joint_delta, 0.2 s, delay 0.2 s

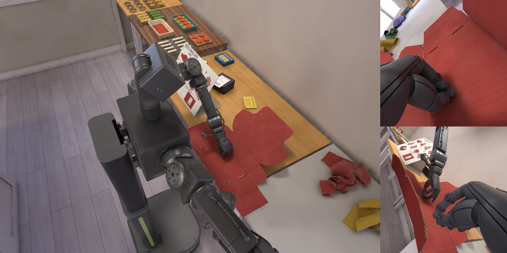R joints -38 102 -39 132 65 42 -26, 246 -228 921, 34 42 -84, 50 68 54, 0, tips 11 41 104, 22 42 103, 2 41 106, -10 42 103, -23 44 92. L joints 85 25 -132 102 48 -9 27, 403 3 833, 1 -6 -100, -16 98 -6, 0, tips 11 -39 100, 19 -36 104, 3 -39 103, -10 -42 102, -24 -73 92. Torso joints 791. Base. Camera -75 -518 1884, 30 57 -77, 89 -45 1

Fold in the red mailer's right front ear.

R457216436336387728459501t497497500i499498499m500501500 L491498496489498505498500t497503500i503494502m499496503l501499500 B500500500
